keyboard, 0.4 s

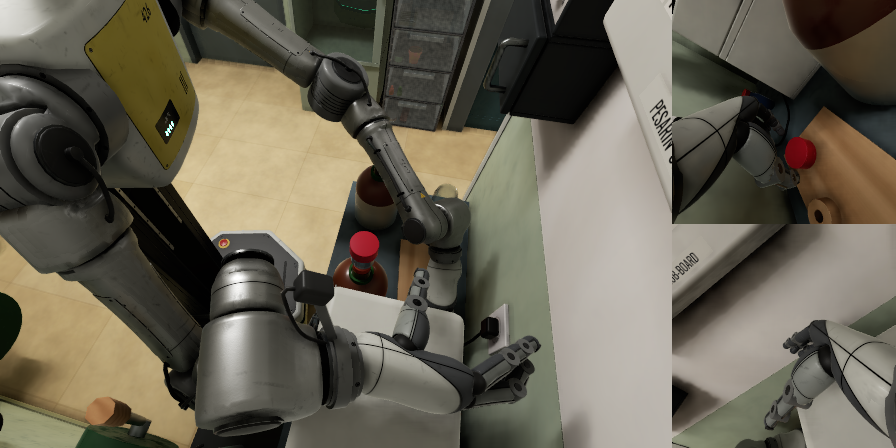R 137 346 108, 63 37 69, 73 3 -68, 104, tips 9 -10 133, 25 112 135, 7 113 135, -11 113 131. L 223 748 240, 28 95 -9, 29 0 96, 42, tips 12 -11 134, 16 -91 135, 6 -47 80, -11 -43 71. Base. Camera 1474, -1 85 53, 100 2 0

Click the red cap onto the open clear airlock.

L> a1 f3 x1
